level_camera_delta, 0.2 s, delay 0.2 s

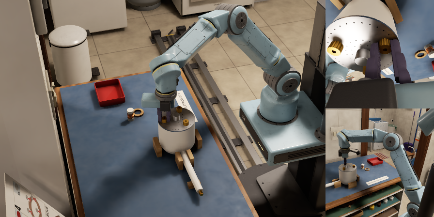R -22 1136 1372, 0 100 0, -100 0 8, 15. Camera 2172, -2 62 78, 100 3 0

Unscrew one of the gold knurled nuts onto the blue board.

R498501505500404500510
